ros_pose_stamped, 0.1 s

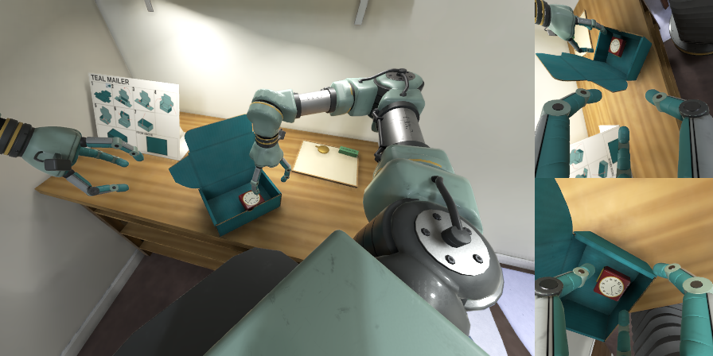R 409 -303 115, 1 -1 -100, -99 16 -1, 94, tips 0 -54 147, 48 27 147, -49 28 147. L 541 9 255, -10 -64 -77, -69 60 -41, 71, tips 0 43 146, 38 -22 146, -38 -22 147. Base. Head -40 48. Camera 96 -43 576, 51 -43 -75, -64 -77 1
right_pose: {position: {x: 0.4088, y: -0.3034, z: 0.1154}, orientation: {x: -0.646, y: 0.763, z: -0.005, w: 0.002}}
right_gripper: {position: 0.0944}
right_thumb: {thumb_x: 0.0000, thumb_y: -0.0541, thumb_z: 0.1468}
right_index: {index_x: 0.0475, index_y: 0.0268, index_z: 0.1467}
right_middle: {middle_x: -0.0492, middle_y: 0.0284, middle_z: 0.1469}
left_pose: {position: {x: 0.5411, y: 0.0090, z: 0.2550}, orientation: {x: 0.333, y: -0.878, z: 0.298, w: 0.169}}
left_gripper: {position: 0.0708}
left_thumb: {thumb_x: 0.0000, thumb_y: 0.0430, thumb_z: 0.1465}
left_index: {index_x: 0.0377, index_y: -0.0217, index_z: 0.1464}
left_middle: {middle_x: -0.0379, middle_y: -0.0218, middle_z: 0.1468}
base: {forward: 0.0000, left: 0.0000, turn_left: 0.000}
head: {pan: -0.691, tilt: 0.839}

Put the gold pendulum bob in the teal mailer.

right_pose: {position: {x: 0.3919, y: -0.3695, z: 0.1181}, orientation: {x: -0.637, y: 0.771, z: -0.006, w: 0.000}}
right_gripper: {position: 0.0936}
right_thumb: {thumb_x: 0.0000, thumb_y: -0.0544, thumb_z: 0.1468}
right_index: {index_x: 0.0481, index_y: 0.0269, index_z: 0.1466}
right_middle: {middle_x: -0.0473, middle_y: 0.0279, middle_z: 0.1469}
left_pose: {position: {x: 0.5413, y: 0.0089, z: 0.2549}, orientation: {x: 0.333, y: -0.879, z: 0.297, w: 0.169}}
left_gripper: {position: 0.0710}
left_thumb: {thumb_x: 0.0000, thumb_y: 0.0432, thumb_z: 0.1465}
left_index: {index_x: 0.0374, index_y: -0.0215, index_z: 0.1463}
left_middle: {middle_x: -0.0377, middle_y: -0.0221, middle_z: 0.1467}
base: {forward: 0.0002, left: 0.0000, turn_left: 0.000}
